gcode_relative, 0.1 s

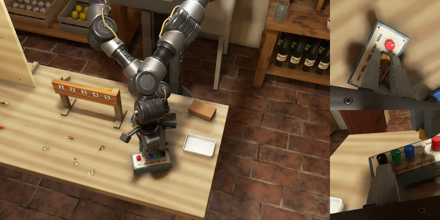R 674 221 49, 89 32 -33, 33 -94 0, 0. L 732 172 88, 8 -9 -99, -74 -68 0, 15. Camera 1352 413 1106, -62 -17 -77, -27 96 1

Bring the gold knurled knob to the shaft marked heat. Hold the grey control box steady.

T2 G91 G1 X0.1 Y0.2 Z-3.2 A0.0 B0.0 C0.0 S0.2
